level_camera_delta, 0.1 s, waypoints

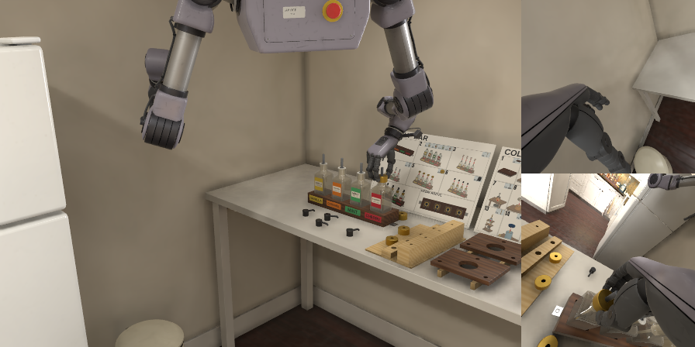R 400 538 1700, 0 100 0, -87 0 -50, 34, tips 15 22 124, 23 71 126, 5 71 125, -11 40 66, -27 38 60. L -307 307 1643, 0 100 0, 18 0 -98, 96, tips 15 12 123, 26 -105 124, 5 -106 125, -16 -106 122, -40 -102 103. Base. Camera 703, -1 29 96, 100 4 0

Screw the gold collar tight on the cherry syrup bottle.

R500500500500511500485t500506499i499495499m500495499r500500500l500500500 L500500500t500500500 B500500500
